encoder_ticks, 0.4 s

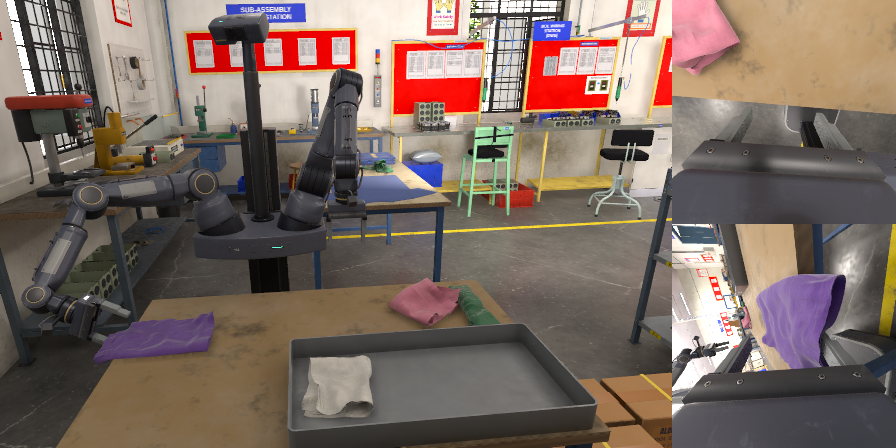R joints 55 73 23 54 16 82 -42, 497 -361 37, 13 90 -41, -6 -40 -91, 95. L joints -2 9 -13 126 -26 44 8, 331 281 197, 0 0 -100, -1 -100 0, 90. Torso joints 579. Base. Camera 1577 139 665, -94 8 -32, 10 100 -3
2677,2873,2313,2666,2230,2979,1574,95,2024,2153,1905,3483,1757,2552,2137,90,579,0,0,2048

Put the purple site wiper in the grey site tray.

2678,2873,2314,2667,2230,2977,1569,85,2024,2153,1905,3483,1757,2552,2137,90,579,0,0,2048
